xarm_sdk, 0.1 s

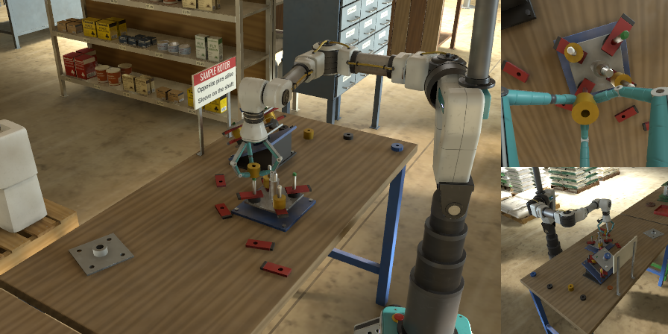R 588 -32 113, 1 1 -100, -38 93 0, 33, tips 0 -21 165, 20 12 167, -20 12 166. Base. Camera 317 1476 988, 16 -86 -48, -98 -18 -1
arm.set_servo_cartesian([588.5, -32.1, 113.2, 179.9, 0.5, -157.9])
arm.set_gripper_position(159)
arm.move_thumb(0.0, -21.1, 165.3)
arm.move_index(19.9, 12.1, 166.6)
arm.move_middle(-20.5, 12.1, 166.4)
base.move(0.0, 0.0, 0.0)

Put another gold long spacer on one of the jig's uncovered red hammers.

arm.set_servo_cartesian([586.4, -32.2, 99.7, 177.3, -0.2, -157.9])
arm.set_gripper_position(88)
arm.move_thumb(0.0, -9.1, 160.3)
arm.move_index(0.0, 0.5, 154.1)
arm.move_middle(0.1, 0.7, 154.4)
base.move(0.0, 0.1, 0.0)
